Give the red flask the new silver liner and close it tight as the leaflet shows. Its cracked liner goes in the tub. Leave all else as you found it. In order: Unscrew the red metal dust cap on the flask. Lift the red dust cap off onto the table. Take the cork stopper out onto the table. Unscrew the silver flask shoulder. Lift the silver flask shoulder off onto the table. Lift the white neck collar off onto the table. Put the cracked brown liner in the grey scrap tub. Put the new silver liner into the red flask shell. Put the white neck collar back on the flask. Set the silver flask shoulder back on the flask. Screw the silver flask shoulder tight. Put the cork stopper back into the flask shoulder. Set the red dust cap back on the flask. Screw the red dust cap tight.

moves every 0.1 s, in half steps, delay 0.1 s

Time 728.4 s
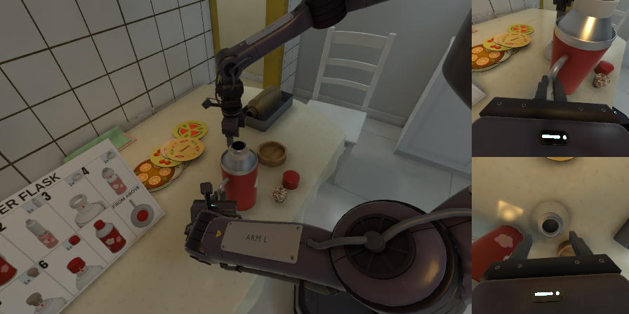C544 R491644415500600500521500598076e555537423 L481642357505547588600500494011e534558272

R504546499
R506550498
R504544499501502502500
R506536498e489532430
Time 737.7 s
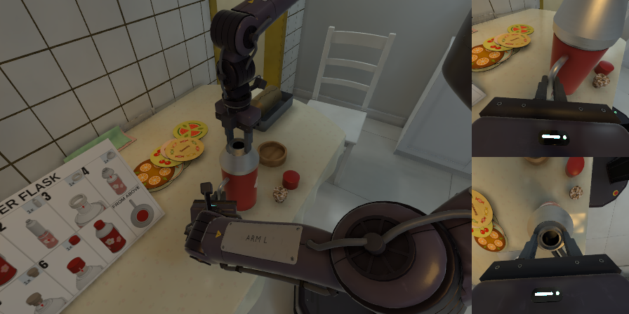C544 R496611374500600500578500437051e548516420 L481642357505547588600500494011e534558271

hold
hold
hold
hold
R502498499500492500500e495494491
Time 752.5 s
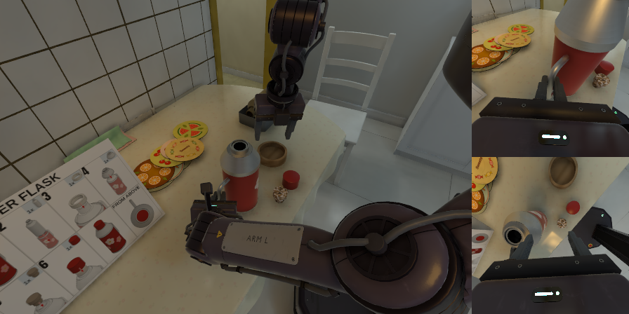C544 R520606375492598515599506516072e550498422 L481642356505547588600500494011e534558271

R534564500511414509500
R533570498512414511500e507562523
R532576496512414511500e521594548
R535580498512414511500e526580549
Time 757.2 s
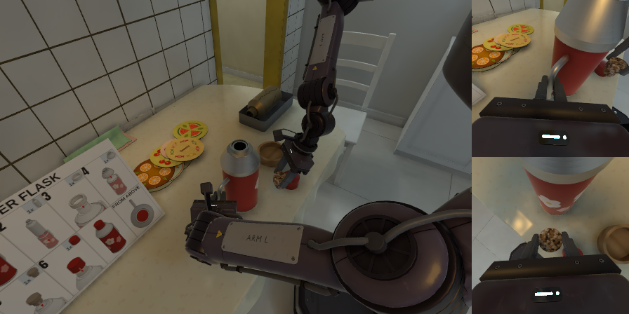C544 R526643372461592493482500598046e567535439 L481642356505547588600500494011e534558271

R492392500500504500500
R492394500e495450512
R492394500
R487392500502502499500
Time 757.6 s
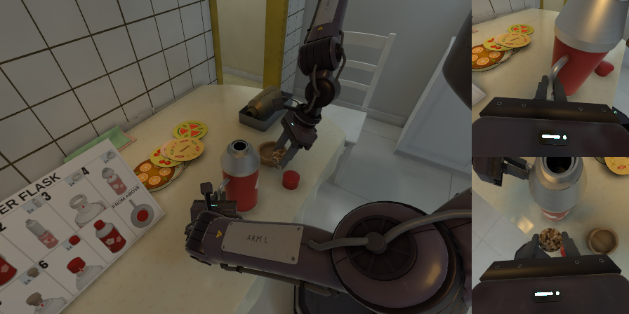C544 R524619372460591493484500599046e569525444 L481642356505547588600500494011e534558271

R484392501502504499500
R473396502
R461402502
R440428502500502500500e479456486
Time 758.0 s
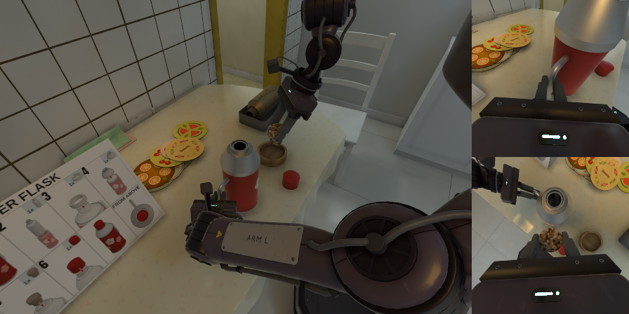C544 R519596372460591494485500599046e567514445 L481642356505547588600500494011e534558271

R415466503500504500500
R409504503
R421534504500502500500
R448546502
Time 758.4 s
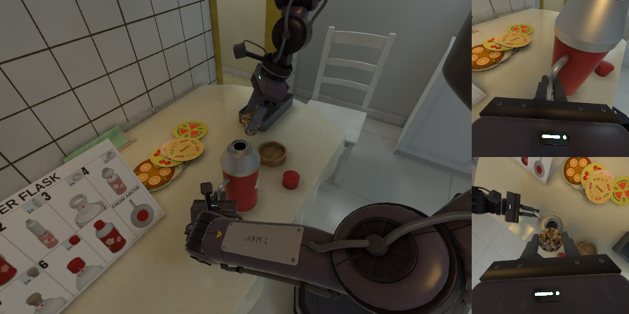C544 R501592373461592495487500599046e562509441 L481642356505547588600500494011e534558271

R477542501
R496528501
hold
hold
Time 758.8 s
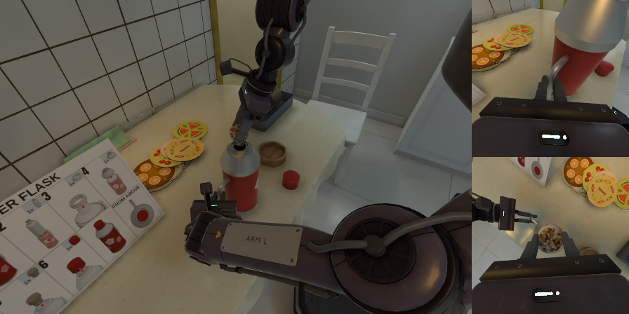C544 R495599373460592495488500599046e560513438 L481642356505547588600500494011e534558271

hold
R502500499
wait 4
R504498499
hold
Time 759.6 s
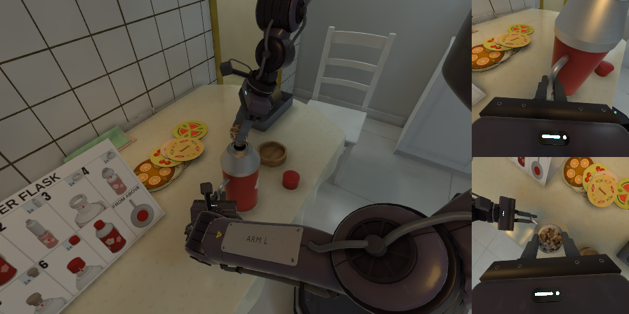C544 R495600373460592495488500599046e560514438 L481642356505547588600500494011e534558271

R504498499
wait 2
R504514499
R503528497
R503534497
R502530499
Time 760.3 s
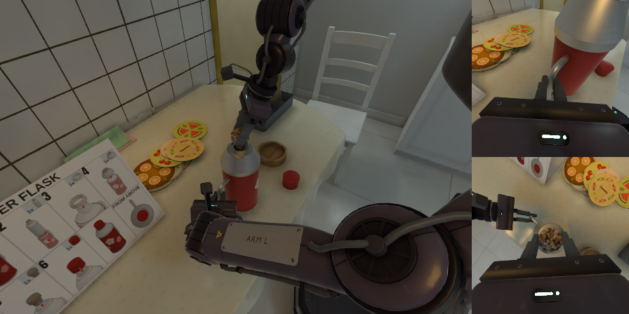C544 R496603373460592495488500599046e559515437 L481642356505547588600500494011e534558271

R504526501
R502520499
R504520499
R504526501
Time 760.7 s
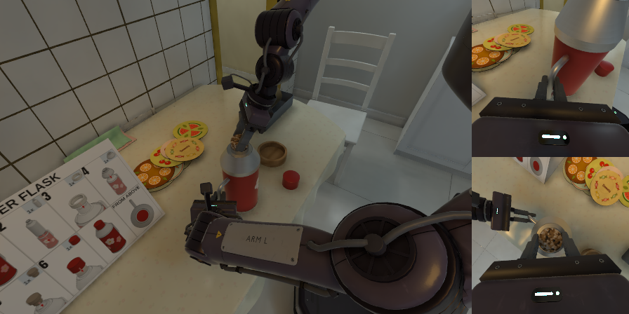C544 R495607373460591495488500599046e559518437 L481643356505547588600500494011e534558271

R504526501
hold
hold
R506518500
R506510500
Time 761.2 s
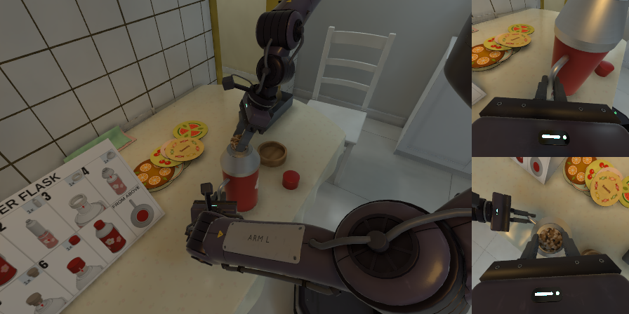C544 R495608373459591495488500599046e559518437 L481643356505547588600500494011e534558272

R506502500
R506496498
R506494498499500498500
hold
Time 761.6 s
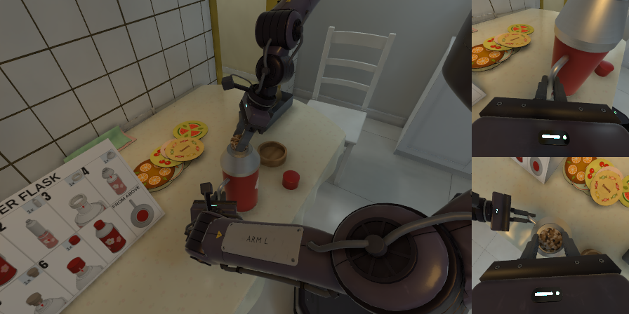C544 R495608373460591496488500599046e559518437 L481643356505547588600500494011e534558271

hold
R504494499
R504494499500500500536
hold
hold
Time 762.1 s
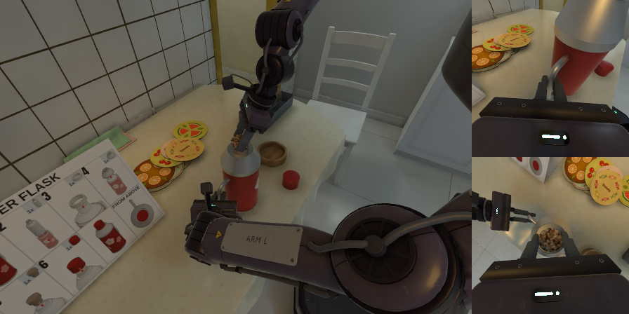C544 R495608373460591496488500599046e559518437 L481642356506547588600500493011e534558271

hold
hold
hold
hold
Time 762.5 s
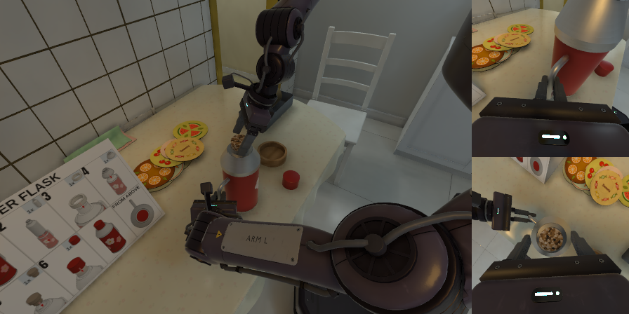C544 R495607373460591495488500599082e559518437 L481642356505547588600500494011e534558271

hold
R504496501
R515476502
R531458505499500498500e511478515
R557468516500502494500e520480525
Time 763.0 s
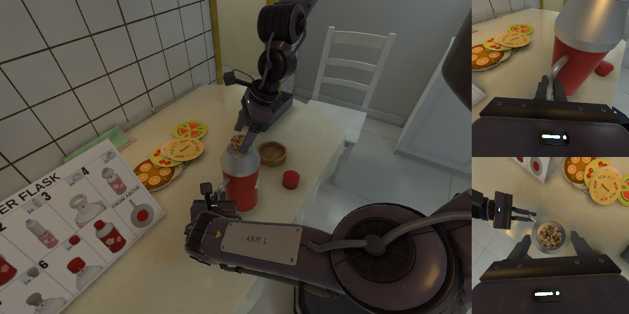C544 R497604373460592495488500599082e560517438 L481642356506547588600500494011e534558271

R580492527501504489500e528488529
R583532531501506483500
R576568529500506479500
R570586524500506479500
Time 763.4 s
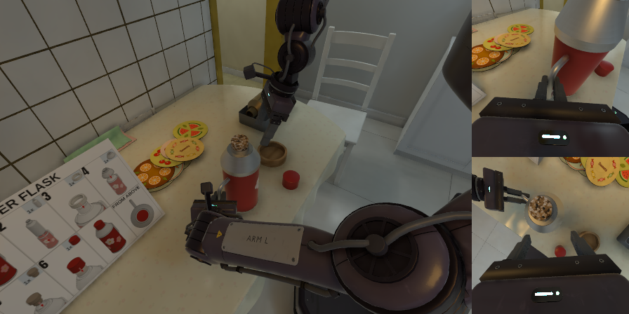C544 R513606379469595497492501600082e565514443 L481642356505547588600500494011e534558271

R566590523502508479500
R563590522502508480500
R563590520500506481500
R561590521501506483500
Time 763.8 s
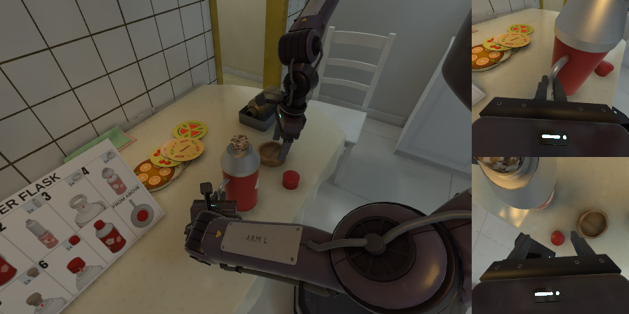C544 R527626384484599499497501600082e568523444 L481642356506547588600500494011e534558271

R559592521501506483500e501536489
R556592518501506483500
R547586515500506485500
R530570509
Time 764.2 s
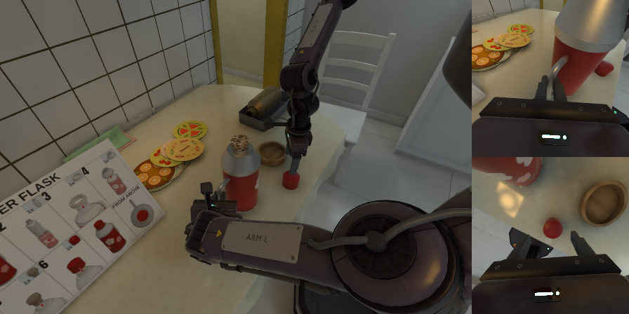C544 R539647389498600500502500600082e569532443 L481642356506547588600500494011e534558271

R514550504
R506524500500500500500
R504506499
hold
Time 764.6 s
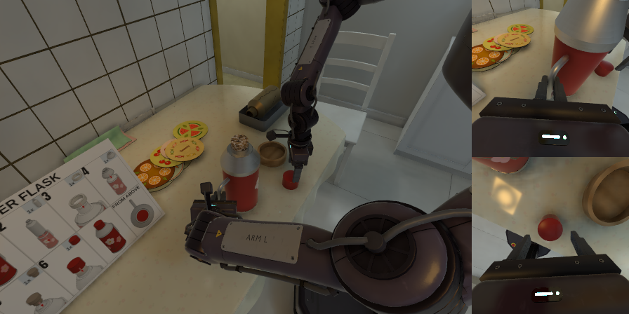C544 R542656390500600500503500600082e570538440 L481642356506547588600500494011e534558271

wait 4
R500498500
hold
hold
hold
R499522498
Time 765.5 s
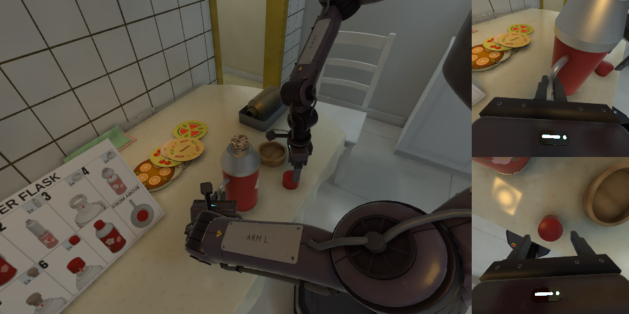C544 R542656390500600500503500600082e570538440 L481642356506547588600500494011e534558271

R497546499
R500552500
R500546500
R500538500
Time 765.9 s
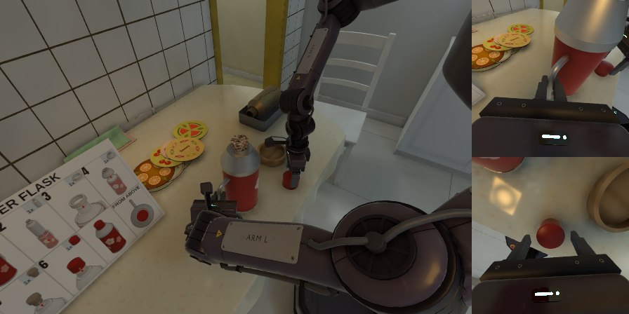C544 R541664390500600500503500600082e569542437 L481642356506547588600500494011e534558271

R502528499
R502514499
hold
hold
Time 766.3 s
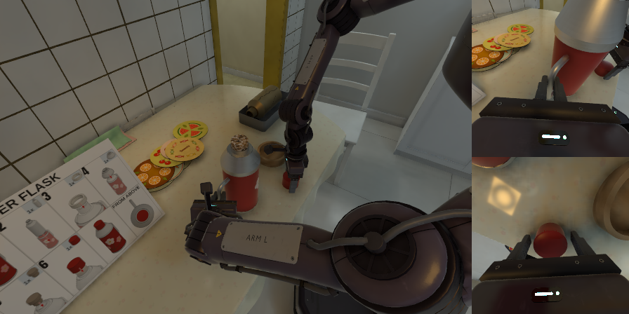C544 R541671390500600500503500600082e568546434 L481642356506547588600500494011e534558271

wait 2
R500498500500500500460
R500498500500500500460
R502498499500500500460
hold
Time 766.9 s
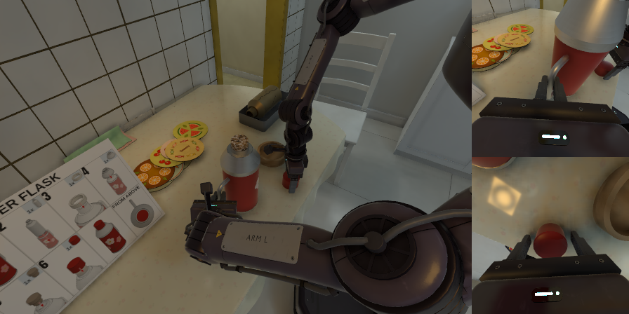C544 R541671390500600500503500600081e568546434 L481642356505547588600500494011e534558271

R502498499501500502460
R502498499501500502490
R502486499500500500490
R502462499500498500490
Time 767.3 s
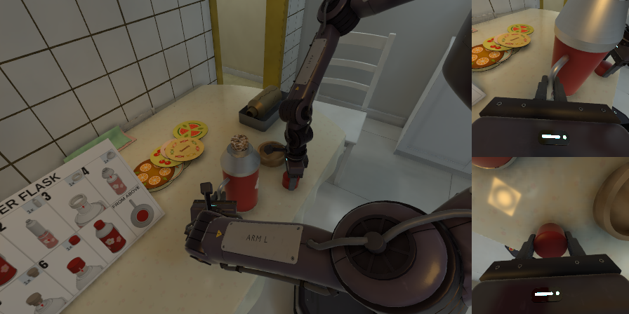C544 R541671390499600500503500600059e569546434 L481642356506547588600500494011e534558271

R497432499500488500500
R493408498502468499500e486442521
R492396496502454499500e484430522
R492392494500450500500e487430519
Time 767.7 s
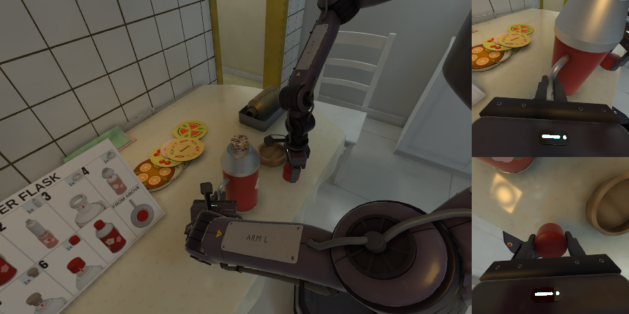C544 R540657390499600500491500600059e568538439 L481642356505547588600500494011e534558271

R490390495499448498500
R490388495501448497500
R491390497502448499500
R491390497500448500500
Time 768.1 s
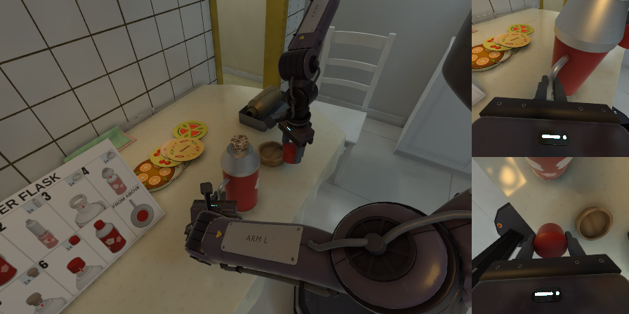C544 R537633388499600500454500589059e567522443 L481642356505547588600500494011e534558271

R490388495499448498500
R489390493501446497500
R483390493502442499500e496434493
R476392491500436500500e496422489
